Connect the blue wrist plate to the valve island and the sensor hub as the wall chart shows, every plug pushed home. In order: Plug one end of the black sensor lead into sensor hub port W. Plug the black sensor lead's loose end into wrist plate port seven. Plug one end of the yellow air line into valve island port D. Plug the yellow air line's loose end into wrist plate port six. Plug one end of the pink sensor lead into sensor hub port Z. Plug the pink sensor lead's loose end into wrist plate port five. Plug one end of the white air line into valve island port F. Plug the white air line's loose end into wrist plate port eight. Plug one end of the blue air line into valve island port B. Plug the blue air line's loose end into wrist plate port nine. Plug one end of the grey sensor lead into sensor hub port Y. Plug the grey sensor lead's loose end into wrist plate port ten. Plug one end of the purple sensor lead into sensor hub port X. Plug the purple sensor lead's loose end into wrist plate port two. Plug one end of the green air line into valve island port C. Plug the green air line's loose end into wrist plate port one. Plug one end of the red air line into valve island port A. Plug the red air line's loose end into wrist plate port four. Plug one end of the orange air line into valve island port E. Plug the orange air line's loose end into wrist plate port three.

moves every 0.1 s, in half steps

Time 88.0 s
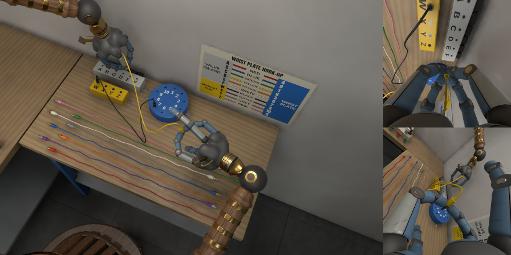C563 R503743369424518563563492578007t500487662i615500677m500514662r371500671e499756242 L445768455528596500446515583008t500513678i514500679m500485679r486501678e339651424

R468588498493508505500e427530503 L459564554499486512500i482500490m500517491r516499491
R474574499493506505500e439520505 L473566537499488510500
R478556497496506504500e453514507 L485556524501488508500t500487493i480500488m500519489r518499489
R486540496496504502500 L490540513501492508500t500485491i478500486m500521487r520499487
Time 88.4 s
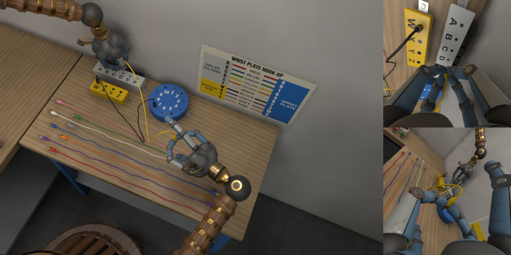C563 R497761370428517567568499573007t500487662i615500677m500514662r371500671e482762243 L438783465520598501437512576008t500513679i514500679m500486679r486501678e343659424

R490524497498502502500 L496524504502496504500i477500485m500522486r521499487
R494510497 L500510502502496502500t500487493i480500488m500519489r518499489
R498502496498500500500 L500502498t500489494i484500490m500515491r514499491
hold
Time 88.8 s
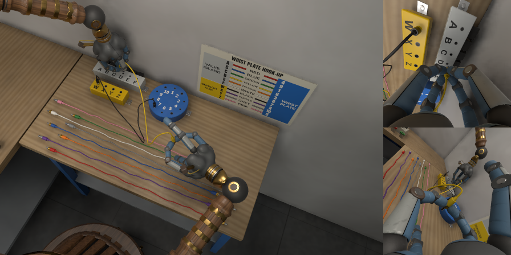C563 R496763370428517567568500573007t500487662i615500677m500514662r371500671e479763243 L438786466518598501435511575008t500513679i514500679m500486679r486501678e345662424

hold
hold
hold
R500498496 L502496496
